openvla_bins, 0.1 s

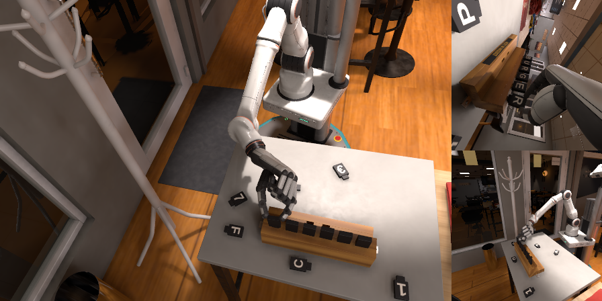R 145 188 983, -17 96 -23, 93 7 -37, 16, tips 20 40 176, 22 92 178, 10 64 89, -14 61 79, -31 59 72. Base. Camera 1900, -13 -60 -79

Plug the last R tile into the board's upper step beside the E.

128 127 127 128 128 128 32 128 128 128 129 129 128 128 128 128 128 128 128 128 128 128 128 128 128
